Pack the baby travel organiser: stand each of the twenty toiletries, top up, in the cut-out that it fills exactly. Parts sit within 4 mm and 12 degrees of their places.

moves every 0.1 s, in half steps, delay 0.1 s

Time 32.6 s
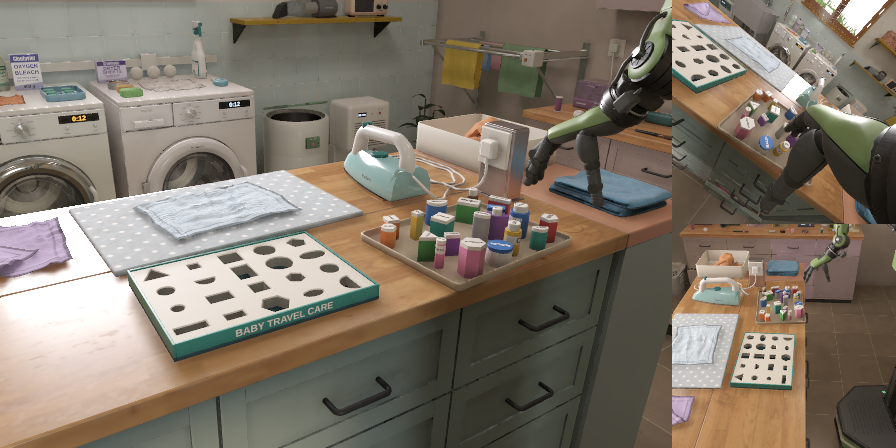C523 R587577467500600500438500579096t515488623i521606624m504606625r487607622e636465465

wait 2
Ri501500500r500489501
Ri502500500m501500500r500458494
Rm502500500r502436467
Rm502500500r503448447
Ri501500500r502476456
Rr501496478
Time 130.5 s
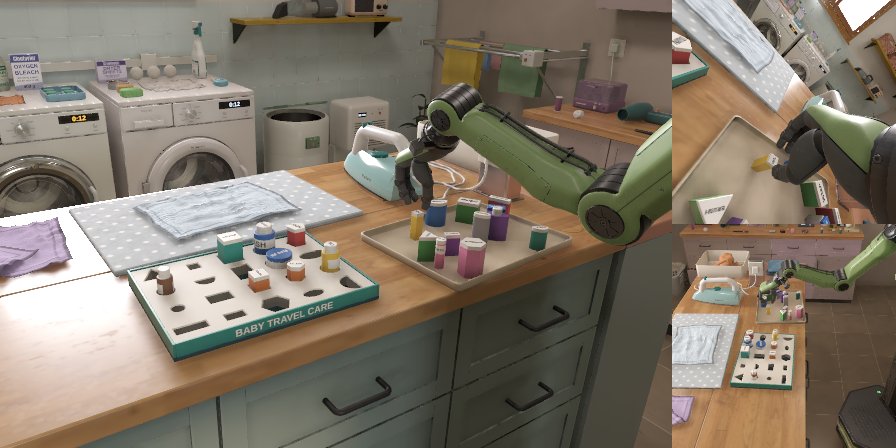C523 R538598508518598512448500585026t515527625i524567626m506568625r490540567e596572437

hold
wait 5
R501514501499502501500
R501528501497504503500
R503532500
R500524500t500505500i500495500m500496500
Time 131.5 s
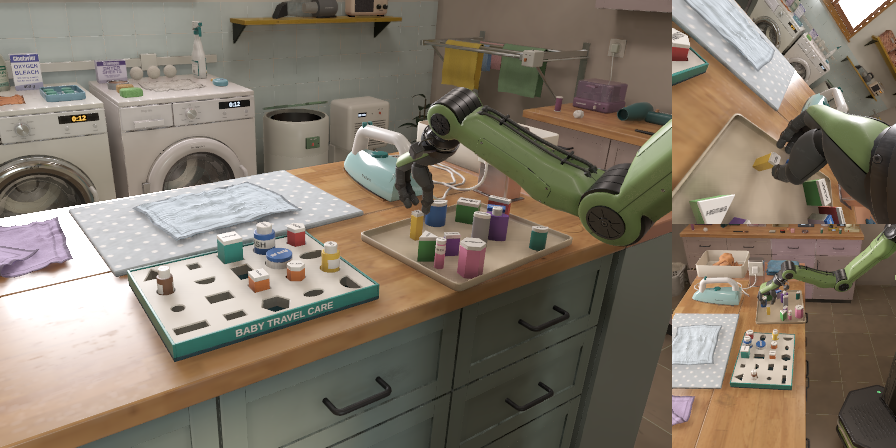C523 R538602509518598510449500586026t515527625i524567626m506568625r490540567e597573437

R500514500t500506500i500494500
R499506499i500494500m500495500
Rt500505500i500494500m500495500
R500502500t500505500i500494500m500495500
R500502500t500500499i500499499m500498500
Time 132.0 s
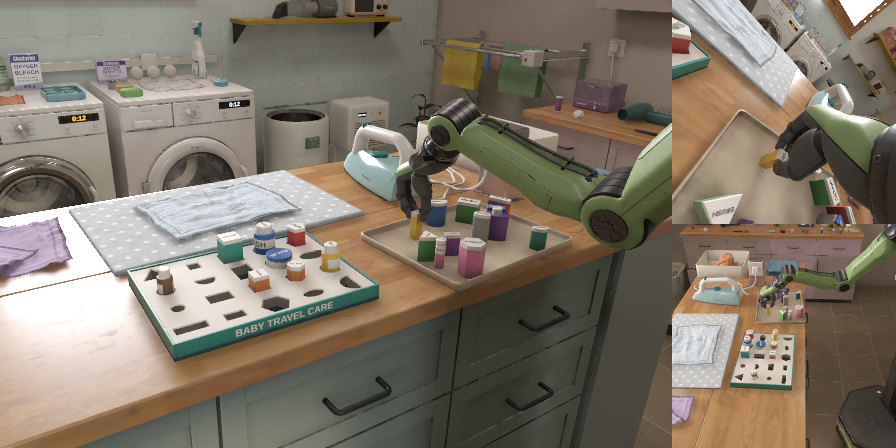C523 R538605509517598510449500586015t515532625i524561626m506563625r490540567e597573436

Rt501506498i499497499m500499499r500500499
Rt501510496i499496498m500498498r500500497
Rt502514496i499494498m500496498
R500500500t501512497r500500497
R500490500r500500497
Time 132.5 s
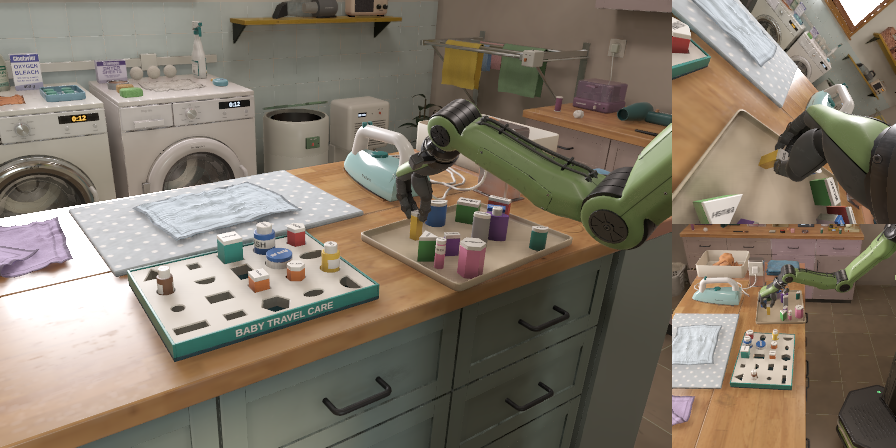C523 R538605509517598510449500586012t515533624i524560626m506562625r490540564e597573436

R500476500i498493498r500500497
R499454501501500499500t502511497m499495498r500500497
R500436500501502499500
R506420500500504497500r500501497
R514414500500510497500
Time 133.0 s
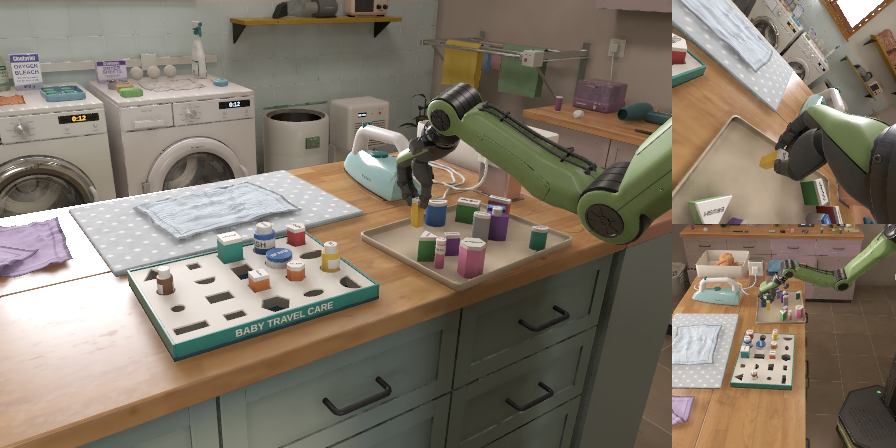C523 R538597509518598511450500587012t514534624i524560626m506562625r490540560e596572438

R535432502497520497500
R555460502494528497500r500501498
R568484504494534497500
R566494502496534499500
R559500501497532500500r500501499
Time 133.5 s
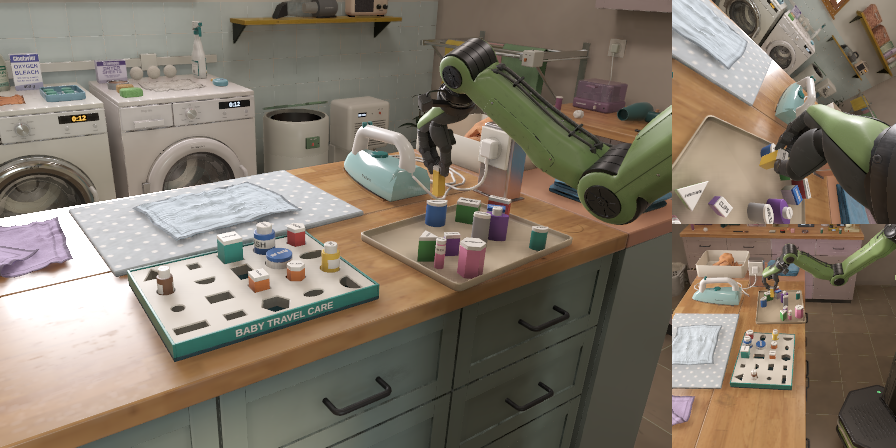C523 R549582509521598504467503594012t514534624i524560626m506561625r490542557e599567444

R551498501499528499500
R538500499499520499500
R524500499500512500500
R511500500500506500500
hold
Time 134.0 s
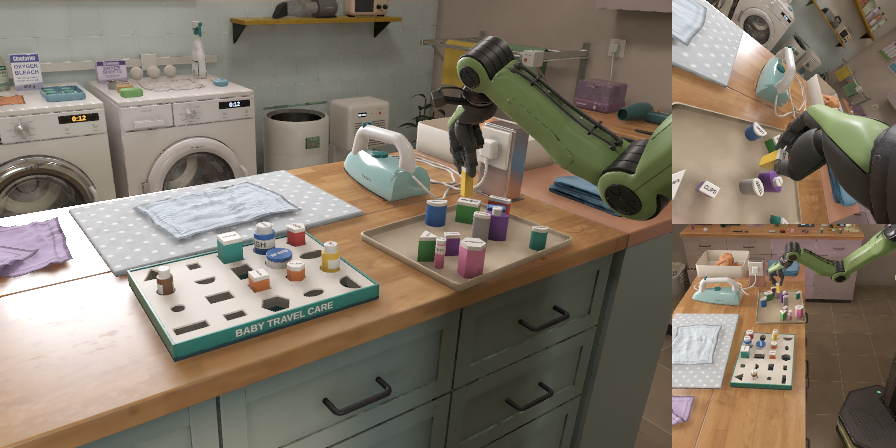C523 R560582509522598498489504599012t514534624i524560626m506561625r490543556e606566446

hold
hold
B501500503
B504500511
R500500500 B508500523
R497500500 B513500537
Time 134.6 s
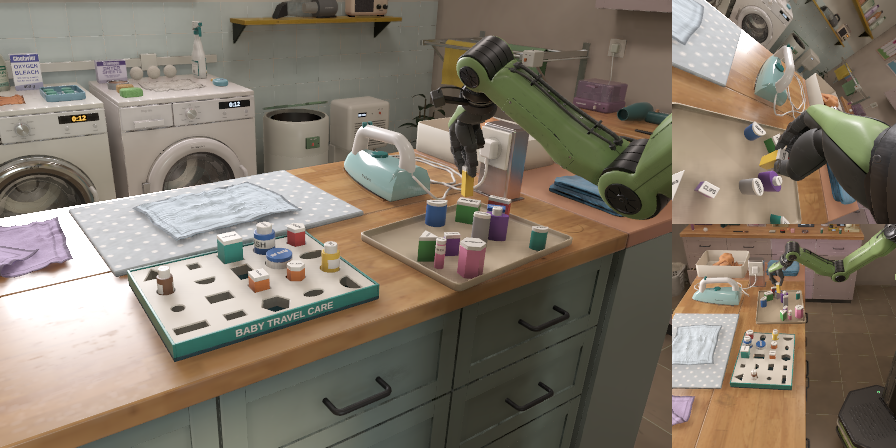C523 R558582509522598498488505599012t514534624i524560626m506561625r490543556e602566447

B517501550
R494500500 B520501561
B523502569
B525502575
B527502580
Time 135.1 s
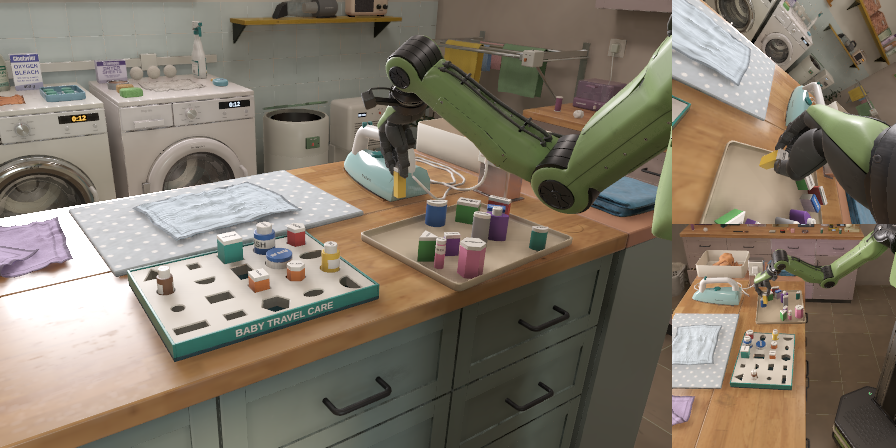C523 R523582504522598501472505596012t514534624i524560626m506561625r490543556e579566451

B528503584
R499500498500498500500 B529503586
B528503583
B527503578
B526503574
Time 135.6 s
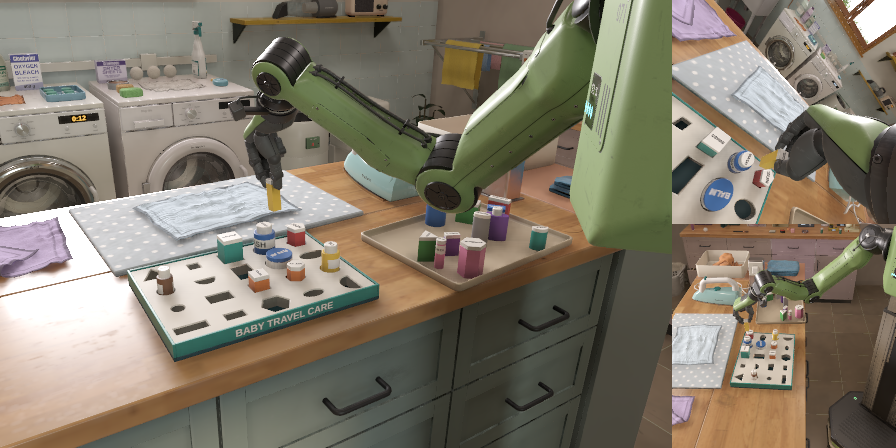C523 R467582483521598508445505583012t514534624i524560626m506561625r490543556e536566448

B524502566
B520502556
B516502546
R504498502 B513501535
B509501521
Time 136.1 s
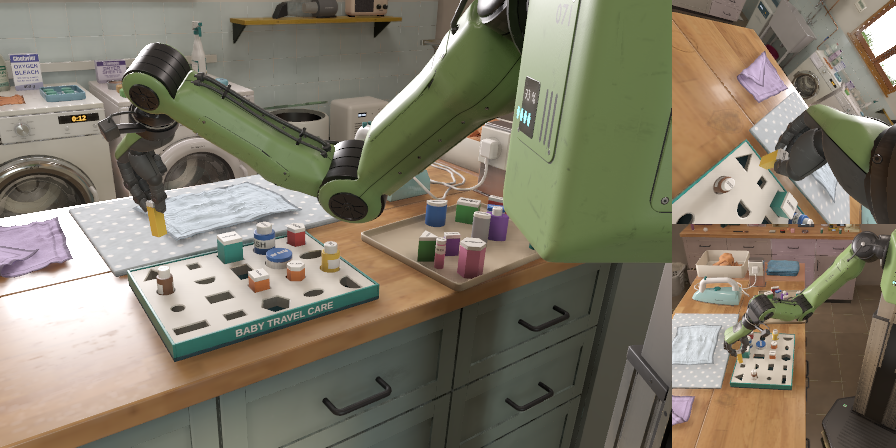C523 R428583455518598513427505568012t514534624i524560626m506561625r490543556e504566437

B504501509
R502500502500502500500
R504498502
hold
hold
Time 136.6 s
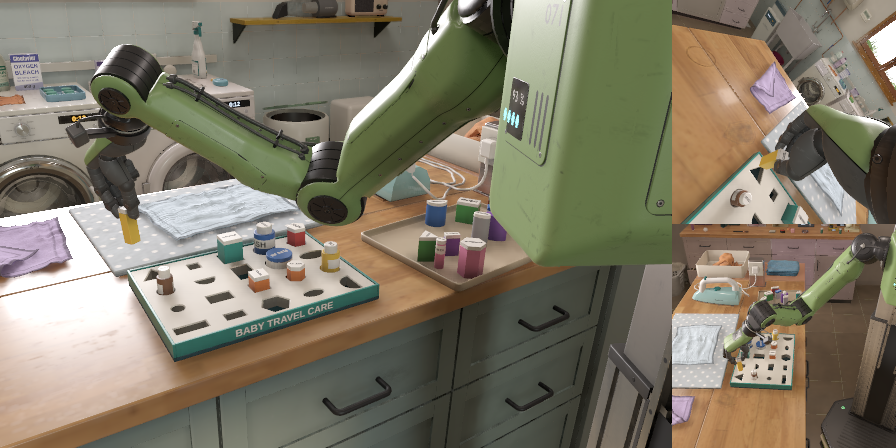C523 R422582450518597513425505566012t514534624i524560626m506561625r490543556e498566434

hold
hold
hold
R508500506500504500500 B500500500
R514500514500510500500
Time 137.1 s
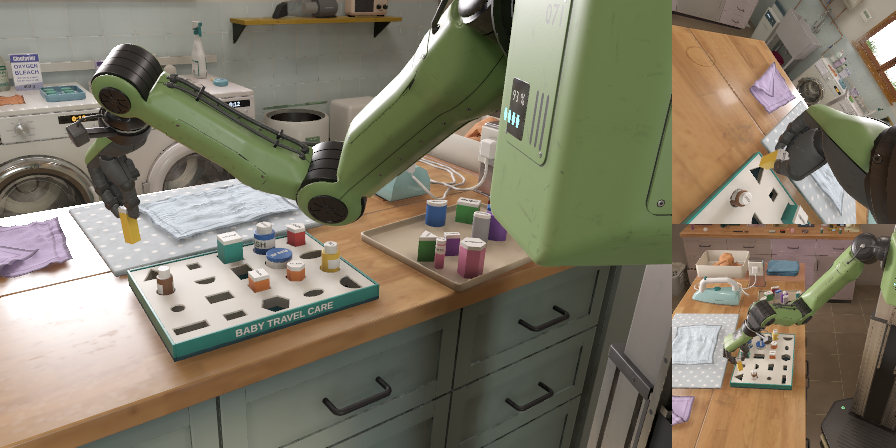C523 R422582450518598513425505566012t514534624i524560626m506561625r490543556e498566434

R529500523502520502500
R541500533502528502500
R549500540504534502500
R553502544506536504500
R555512544508536506500
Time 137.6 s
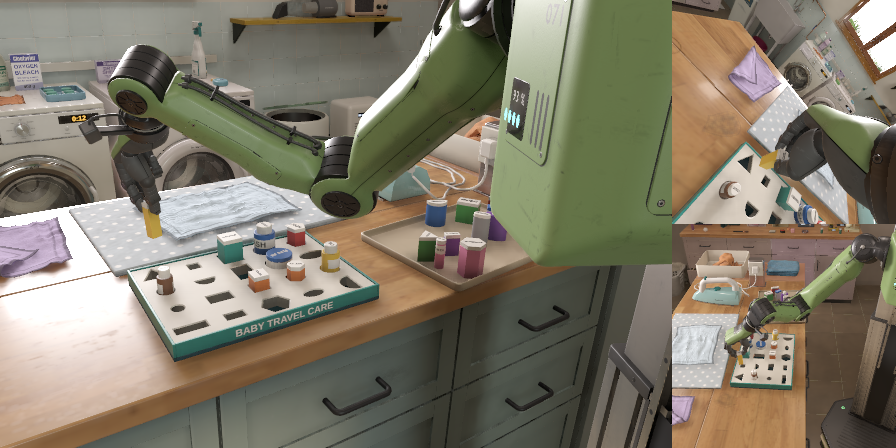C523 R430582457519598511440503580012t514534624i524560626m506561625r490543556e503565440

R553528540508534506500
R537554527504522504500
R518572513498510504500
R506562504
R502540500
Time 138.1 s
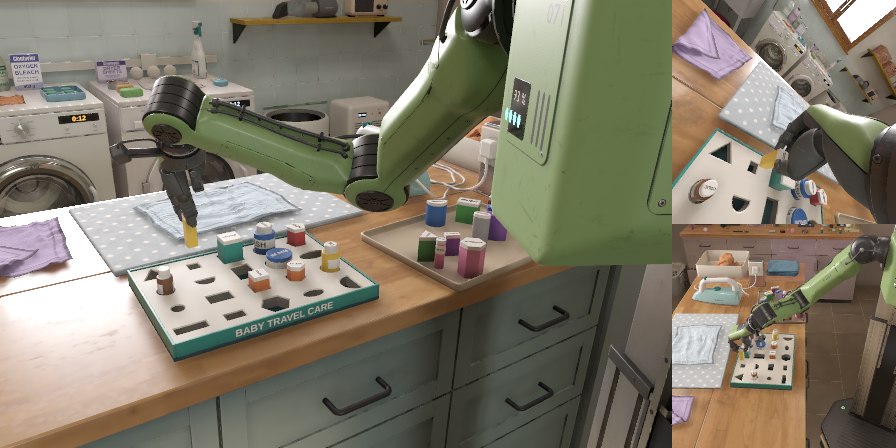C523 R441593465517598511460497592012t514534624i524560626m506561625r490543556e514567446

R500518500
R500510500
R498504498500500500500
hold
hold
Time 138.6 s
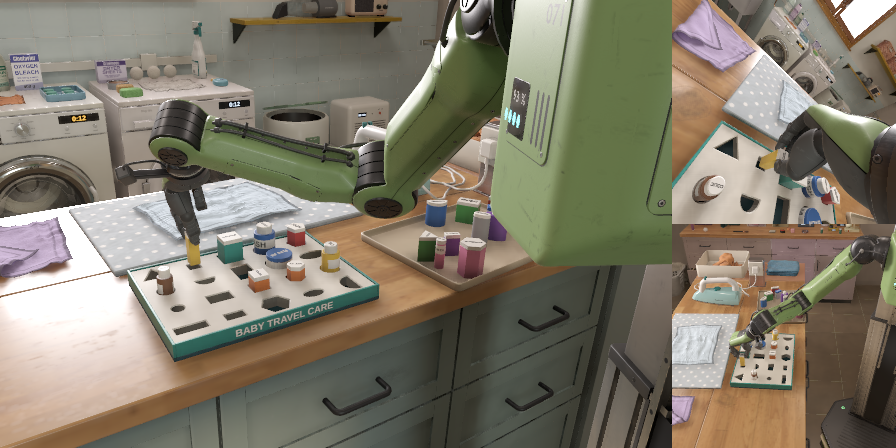C523 R441599465516598509460498592012t514534624i524560626m506561625r490543556e516568445

R500498500
hold
R500500498
R498502498500502502500
R500506498
R500510500500500500500
R500512500
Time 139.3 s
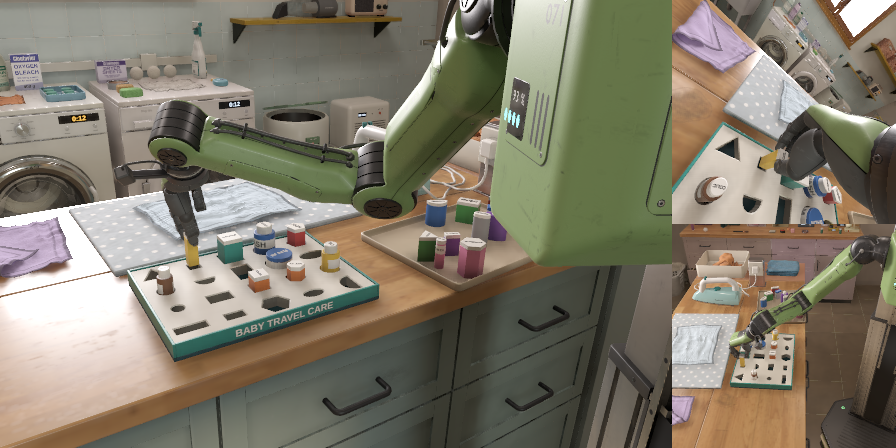C523 R441600465516598509461498592012t514534624i524560626m506561625r490543556e516568445

R500510500
R500510498500500500500
R500510498
R500510500500498500500
R500510500
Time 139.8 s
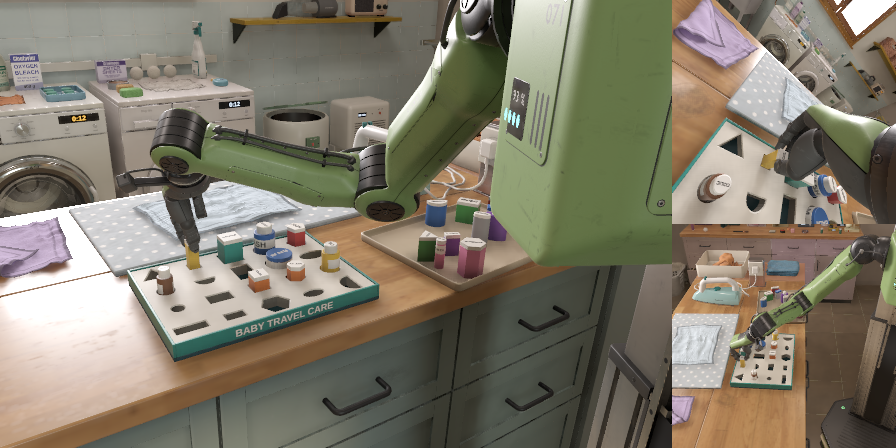C523 R441602465516598508460499592012t514534624i524560626m506561625r490543556e517569444

R500510500
R500508500
R500506500500500500500
hold
hold
